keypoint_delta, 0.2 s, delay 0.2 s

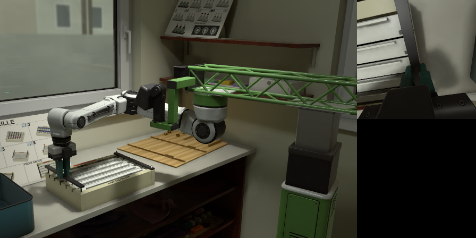R -432 571 1324, 0 100 0, -69 0 -72, 17. Base. Camera 678, 1 25 97, 100 -3 0

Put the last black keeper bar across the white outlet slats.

R501501500489500488512500512 B500500500
